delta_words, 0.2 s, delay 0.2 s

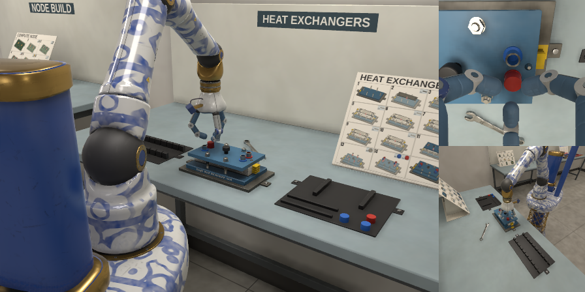R -27 409 1141, 0 100 0, -39 0 92, 24, tips 0 -20 132, 17 10 132, -18 9 131. Base. Camera 496, 0 35 94, 100 1 0

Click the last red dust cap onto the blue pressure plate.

R right 63 up 7 near 56 tipaway 0 open 2t500500500i500501500m499502501 B500500500
